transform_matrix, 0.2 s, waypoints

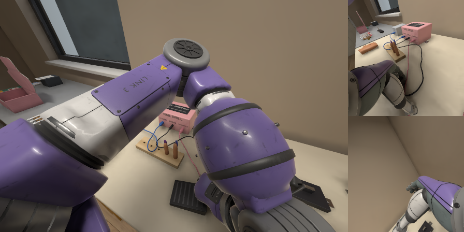R 434 -162 410, 53 73 -43, 81 -59 0, 96, tips 15 -12 123, 21 106 124, 4 106 125, -13 107 122. L 365 66 27, 32 -13 -94, -4 -99 12, 55, tips 15 1 125, 14 -95 125, 7 -44 74, -10 -40 66. Base. Head 43 36. Camera 182 60 404, 59 55 -58, 68 -73 0
right matrix: 0.256 0.807 0.533 0.434 0.349 -0.591 0.727 -0.162 0.901 0.000 -0.433 0.410; gripper: 0.096; thumb: 0.015 -0.012 0.123; index: 0.021 0.106 0.124; middle: 0.004 0.106 0.125; ring: -0.013 0.107 0.122
left matrix: 0.945 -0.039 0.323 0.365 0.003 -0.992 -0.128 0.066 0.326 0.122 -0.938 0.027; gripper: 0.055; thumb: 0.015 0.001 0.125; index: 0.014 -0.095 0.125; middle: 0.007 -0.044 0.074; ring: -0.010 -0.040 0.066
base: 0.000 0.000 0.000
head: 0.748 0.625

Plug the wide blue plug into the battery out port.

right matrix: 0.256 0.807 0.533 0.434 0.349 -0.591 0.727 -0.163 0.902 0.000 -0.433 0.410
left matrix: 0.945 -0.037 0.324 0.365 0.005 -0.992 -0.128 0.066 0.326 0.122 -0.938 0.027; thumb: 0.016 0.002 0.125; index: 0.014 -0.093 0.125; ring: -0.010 -0.040 0.065
